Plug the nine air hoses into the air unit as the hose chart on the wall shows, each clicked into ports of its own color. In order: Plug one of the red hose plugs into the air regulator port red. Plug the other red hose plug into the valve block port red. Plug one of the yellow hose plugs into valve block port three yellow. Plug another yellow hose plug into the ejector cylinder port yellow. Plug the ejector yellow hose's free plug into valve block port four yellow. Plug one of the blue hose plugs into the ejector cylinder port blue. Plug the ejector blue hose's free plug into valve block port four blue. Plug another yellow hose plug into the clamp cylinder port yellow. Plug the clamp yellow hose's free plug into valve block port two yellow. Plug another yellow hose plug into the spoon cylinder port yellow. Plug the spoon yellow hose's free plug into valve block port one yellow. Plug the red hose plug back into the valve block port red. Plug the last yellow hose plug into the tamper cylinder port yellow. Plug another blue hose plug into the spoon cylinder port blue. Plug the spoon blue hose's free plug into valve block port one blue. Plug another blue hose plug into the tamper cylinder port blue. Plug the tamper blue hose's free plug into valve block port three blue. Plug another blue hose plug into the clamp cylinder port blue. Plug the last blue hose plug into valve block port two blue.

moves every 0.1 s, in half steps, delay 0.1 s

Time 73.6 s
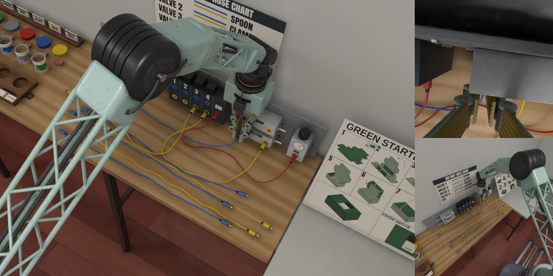C556 R538799459499600499586500449011e472648389

R500500500
hold
R500500498
R498498500500500500500
hold
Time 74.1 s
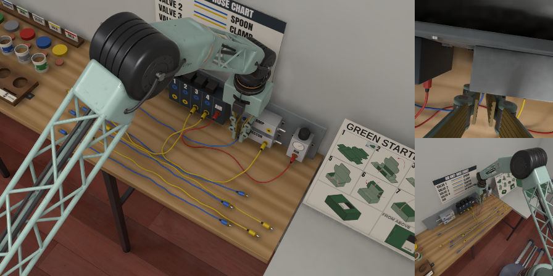C556 R538799459500600500586500449011e472646388

hold
R500498500
R502498502500500500511
hold
hold
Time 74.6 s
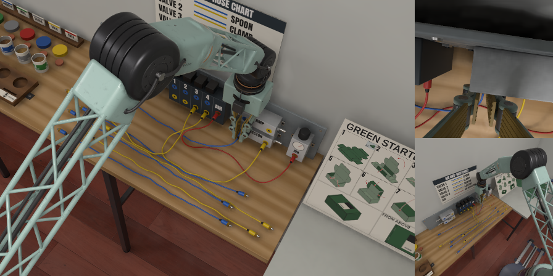C556 R538798459500600500586500449022e472646388

hold
hold
hold
R493482489500498500500
R485462480500496500500
R463442477500486500500
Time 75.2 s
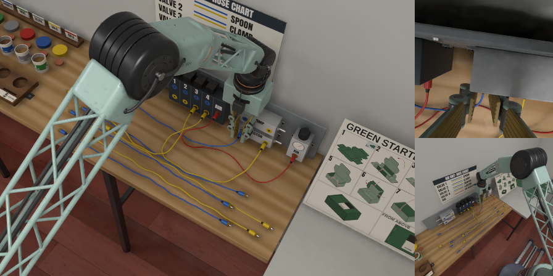C556 R537797458500600500586500450022e470643386

R439442488500476500500
R410460520500468502500
R394480552498464502500
R383500573496460501500
R381500575498460502500
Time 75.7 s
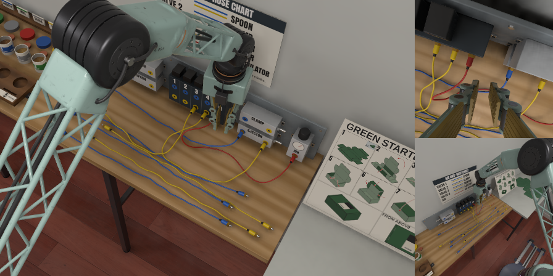C556 R517787462501600501596499473022e455633387

R383504571500460502500
R383512571500460502500
R383516571499460504500
R385518571499462504500
R385518571502462502500
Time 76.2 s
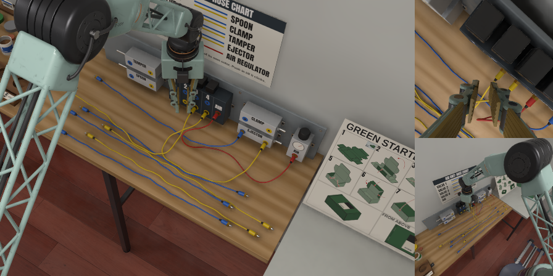C556 R486789481501600499600499510022e438634399

R383518571502460502500
R385518571502460502500
R387520571501460504500
R385520571501460504500
R383520571502462502500
